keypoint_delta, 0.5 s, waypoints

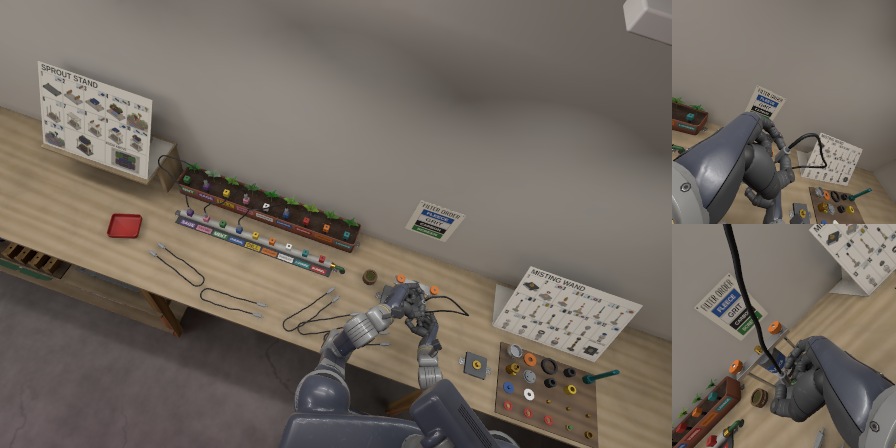R 464 1296 446, -50 33 80, 86 17 48, 14, tips 17 27 106, 18 68 108, 6 43 74, -10 40 66, -21 39 59. L 407 1034 388, 92 39 -4, -5 0 -100, 3, tips 17 -34 107, 19 -57 108, 7 -45 62, -10 -43 56, -22 -41 50. Base. Camera 1471, 13 85 51, 99 -15 0

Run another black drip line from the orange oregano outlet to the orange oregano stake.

R497503503509499505493495496t500505500i501491500m500500500r500500500l500500500 L500500500500500505500500496t501493498i501509494m500500500r500500500l501500501 B500500500
